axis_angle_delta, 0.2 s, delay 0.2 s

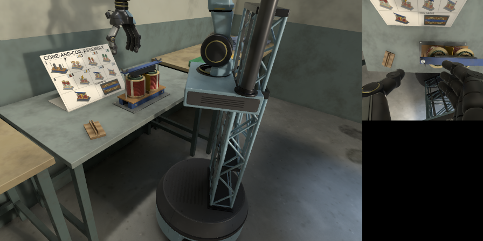R 509 -65 1110, 1 0 -100, -48 -88 -1, 88, tips 0 -57 176, 30 55 178, 0 55 178, -30 55 178. Base. Camera 137 994 1394, 4 -85 -53, -99 -10 8

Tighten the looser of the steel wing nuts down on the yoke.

position: -0.1 0.0 2.8; rotation: 0.33 0.87 -0.38 0.3; gripper: 9.0; thumb: 0.0 -0.1 0.0; index: 0.0 0.1 0.0; middle: 0.0 0.1 0.0; ring: 0.0 0.1 0.0
base: 0.0 0.0 0.0
